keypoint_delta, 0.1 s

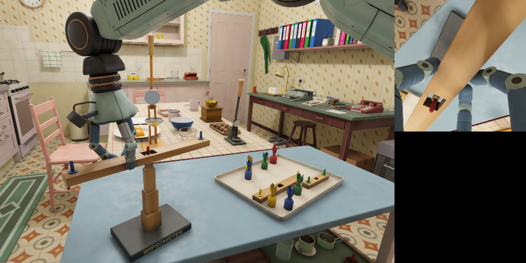R -159 203 465, 13 99 2, -65 7 76, 32, tips 0 -35 146, 11 15 141, -11 15 141. Base. Camera 1177, 0 29 96, 100 -2 0

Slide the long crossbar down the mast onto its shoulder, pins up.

R500543500490501511510499489t500528488i494479492m508481491 B500500500
